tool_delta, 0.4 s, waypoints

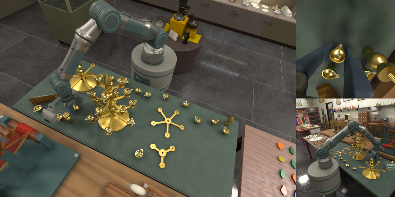R -373 863 504, -1 100 -2, -39 -2 -92, 36. Base. Camera 878, 7 81 59, 100 -9 0

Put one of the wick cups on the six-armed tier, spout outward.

R498496480500500500497 B501501500
